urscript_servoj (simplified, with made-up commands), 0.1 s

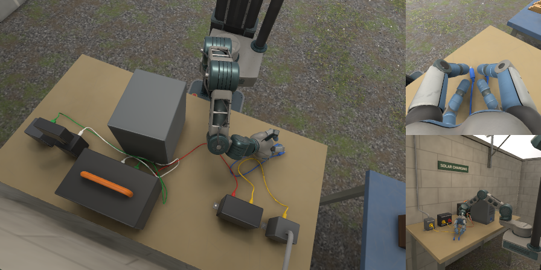R joints 8 -23 54 85 -74 37 73, 478 323 56, -49 66 -57, 81 11 -58, 29, tips 0 -24 157, 24 0 158, 0 24 158, -24 0 157. Torso joints 539. Base. Camera 937 54 922, -43 -4 -90, -27 96 9
servoj([0.1396, -0.3956, 0.9427, 1.4778, -1.2877, 0.6517, 1.2795])
rq_move(209)
set_thumb([0.000, -0.024, 0.157])
set_index([0.024, 0.000, 0.158])
set_middle([0.000, 0.024, 0.158])
set_ring([-0.024, 0.000, 0.157])
set_torso([0.539])
set_base([0.000, 0.000, 0.0000])

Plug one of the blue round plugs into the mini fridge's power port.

servoj([0.1340, -0.4173, 0.9523, 1.5011, -1.2441, 0.6275, 1.2490])
rq_move(208)
set_thumb([0.000, -0.025, 0.158])
